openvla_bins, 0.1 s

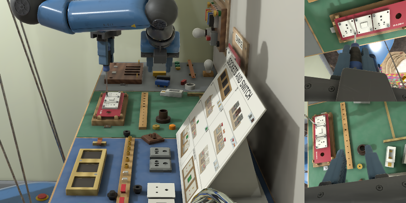R 19 -96 1247, -1 48 88, 100 1 0, 37. L -141 -128 1431, -1 94 33, -42 30 -86, 22. Base. Camera 510, 1 -94 -34

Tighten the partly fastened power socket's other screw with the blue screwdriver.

128 128 128 128 128 128 100 128 128 128 128 171 144 1 128 128 128
